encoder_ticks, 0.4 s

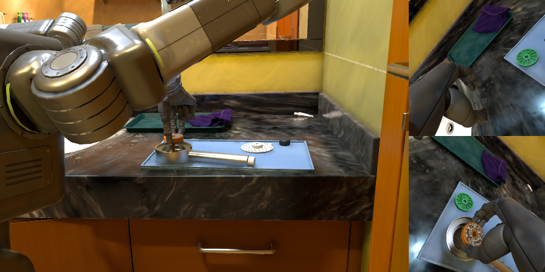R joints -48 142 56 124 65 -57 86, 485 -112 68, 0 0 -100, 99 17 0, 41, tips 15 18 124, 24 74 125, 6 74 125, -10 42 56, -22 42 51. L joints 110 34 -87 119 65 -90 84, 489 75 123, 0 0 -100, -100 0 0, 44, tips 15 -18 125, 23 -76 126, 6 -76 125, -10 -40 66, -22 -39 60. Torso joints 175. Base. Camera -316 -556 322, 88 40 -27, 40 -92 -4
1506,3668,2690,3456,2783,1400,3024,41,15,18,124,24,74,125,6,74,125,-10,42,56,-22,42,51,3303,2434,1058,3397,2786,1024,3004,44,15,-18,125,23,-76,126,6,-76,125,-10,-40,66,-22,-39,60,175,0,0,2048

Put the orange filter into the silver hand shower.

1483,3672,2679,3458,2745,1405,3048,26,16,33,122,23,67,124,6,67,124,-10,42,56,-22,42,50,3302,2434,1058,3397,2786,1024,3004,44,15,-18,125,23,-76,126,6,-77,125,-10,-40,66,-21,-39,60,175,0,0,2048
